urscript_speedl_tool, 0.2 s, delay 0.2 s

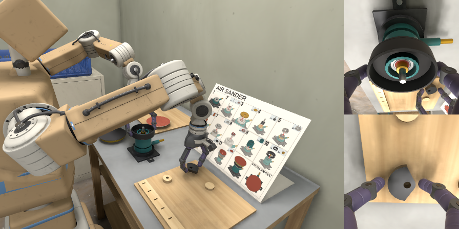R 103 493 644, -1 100 0, -84 -1 -55, 47, tips 0 -32 146, 0 32 147. L -97 418 767, 20 94 -28, 83 -1 56, 88, tips 0 54 146, 0 -51 147. Base. Camera 524, 2 41 91, 100 -5 0

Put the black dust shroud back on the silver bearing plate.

speedl(in_tool([-0.004, 0.001, -0.001, 0.00, 0.00, 0.00]), a=5) # right
rq_move(181) # right
set_thumb([0.000, 0.008, 0.000]) # right
set_index([0.000, -0.009, 0.000]) # right
speedl(in_tool([0.000, 0.000, 0.000, 0.00, 0.00, 0.00]), a=5) # left
rq_move(63) # left
set_thumb([0.000, 0.031, -0.001]) # left
set_index([0.000, -0.035, 0.000]) # left
set_base([0.000, 0.000, 0.00])
